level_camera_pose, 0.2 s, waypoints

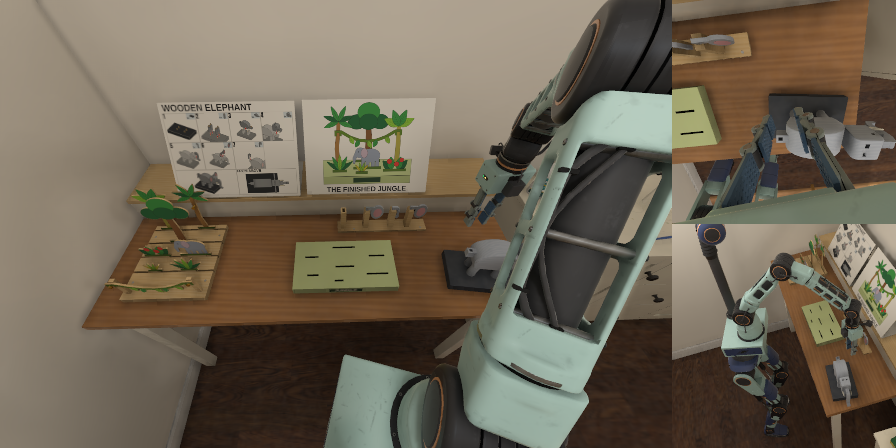R 397 551 465, 1 100 -2, 98 -1 19, 32. Base. Camera 746, 0 78 63, 100 0 0
R599638366501600498598499519032 B500500500

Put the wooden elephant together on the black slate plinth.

R588639371500600497599500485032
